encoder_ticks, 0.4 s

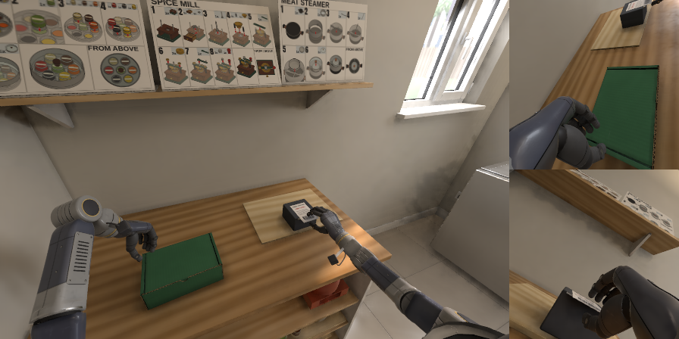R joints 71 52 -92 44 20 44 42, 632 -467 89, 85 18 -49, 50 1 87, 26, tips 15 26 125, 21 67 125, 4 67 125, -12 68 122, -28 70 109. L joints 5 57 -4 59 27 -95 -33, 625 153 149, -17 1 -98, -75 65 14, 25, tips 15 -27 124, 21 -67 125, 4 -67 125, -12 -67 122, -28 -69 109. Torso joints 644. Base. Camera 121 -32 673, 83 -29 -48, -33 -94 0
2858,2645,1005,2546,2273,2554,2531,26,15,26,125,21,67,125,4,67,125,-12,68,122,-28,70,109,2106,2692,2000,2717,2353,964,1669,25,15,-27,124,21,-67,125,4,-67,125,-12,-67,122,-28,-69,109,644,0,0,2048

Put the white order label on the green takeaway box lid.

2847,2646,1012,2537,2276,2553,2529,24,15,29,125,21,65,125,4,65,125,-12,65,122,-28,68,109,2106,2691,2000,2718,2353,964,1669,25,15,-26,124,21,-68,125,4,-67,126,-12,-68,122,-28,-69,109,644,0,0,2048
